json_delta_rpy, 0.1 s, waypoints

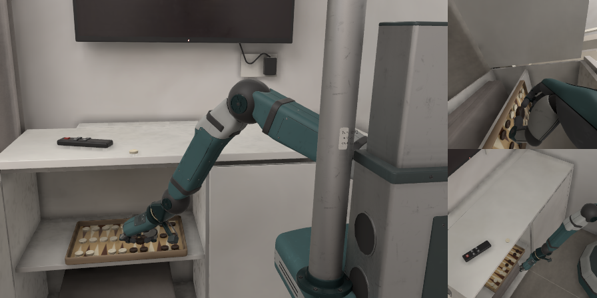R 555 478 482, 60 -7 -80, 10 99 0, 13, tips 17 26 107, 18 63 108, 6 44 68. Camera -657 448 1091, 95 -17 -26, -17 -98 1

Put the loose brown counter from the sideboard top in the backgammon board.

{"arm": {"position": {"x": 0.1, "y": 0.0, "z": -31.2}, "rotation": {"roll": -0.1, "pitch": -0.1, "yaw": -0.1}, "grip": 0.10, "thumb": {"thumb_x": -0.3, "thumb_y": 1.3, "thumb_z": -0.9}, "index": {"index_x": -0.2, "index_y": -2.7, "index_z": -1.2}, "middle": {"middle_x": 0.0, "middle_y": 0.0, "middle_z": -0.3}}}
